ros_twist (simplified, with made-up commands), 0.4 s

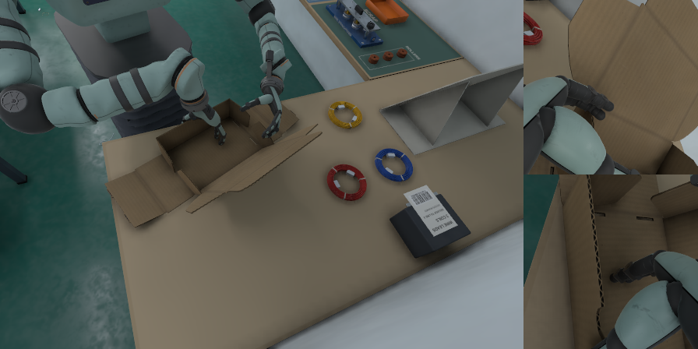R 418 4 38, -30 -30 -91, 65 63 -42, 81, tips 13 -7 103, 18 88 105, 2 103 102. L 513 114 100, 12 -99 -7, -97 -13 23, 74, tips 13 4 104, 18 -83 106, 3 -82 105. Base. Camera 855 -199 628, -34 38 -86, 61 79 10

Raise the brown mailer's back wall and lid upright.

right_twist: {linear: {x: 0.000, y: 0.001, z: 0.000}, angular: {x: 0.00, y: 0.00, z: 0.00}}
right_gripper: {position: 0.079}
right_thumb: {thumb_x: 0.000, thumb_y: 0.000, thumb_z: 0.000}
right_index: {index_x: 0.000, index_y: 0.000, index_z: 0.000}
right_middle: {middle_x: 0.002, middle_y: -0.031, middle_z: 0.004}
left_twist: {linear: {x: 0.000, y: 0.000, z: 0.000}, angular: {x: 0.00, y: 0.00, z: 0.00}}
left_gripper: {position: 0.073}
left_thumb: {thumb_x: 0.000, thumb_y: 0.000, thumb_z: 0.000}
left_index: {index_x: 0.000, index_y: 0.000, index_z: 0.000}
left_middle: {middle_x: 0.000, middle_y: 0.000, middle_z: 0.000}
cmd_vel: {linear: {x: 0.000, y: 0.000}, angular: {z: 0.000}}
